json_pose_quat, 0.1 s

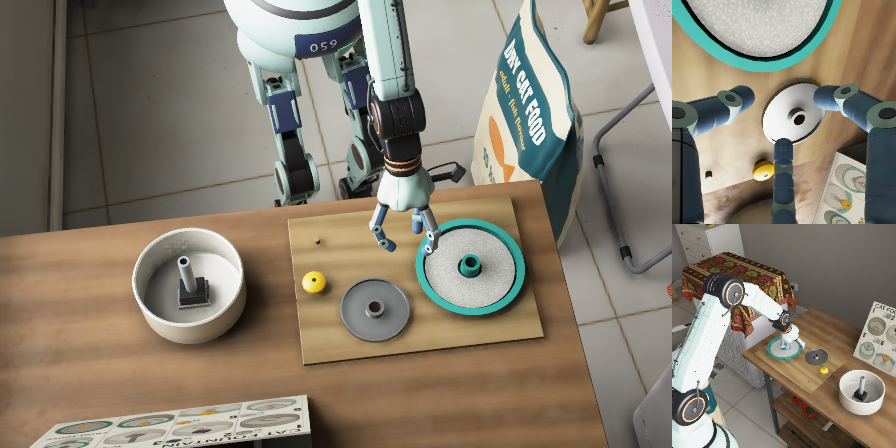R 587 -55 117, 41 -3 -91, 70 -63 34, 54, tips 0 -35 147, 31 18 146, -30 17 146. Base. Camera 1322 -460 1622, -47 17 -87, 37 93 -1
{"arm": {"position": [0.587, -0.055, 0.117], "rotation": [0.105, 0.884, 0.418, 0.180], "gripper": 0.054, "thumb": [0.000, -0.035, 0.147], "index": [0.031, 0.018, 0.146], "middle": [-0.030, 0.017, 0.146]}, "base": [0.000, 0.000, 0.000]}

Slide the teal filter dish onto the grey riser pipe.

{"arm": {"position": [0.600, -0.004, 0.102], "rotation": [0.091, 0.883, 0.418, 0.194], "gripper": 0.055, "thumb": [0.000, -0.035, 0.146], "index": [0.031, 0.019, 0.146], "middle": [-0.030, 0.018, 0.147]}}
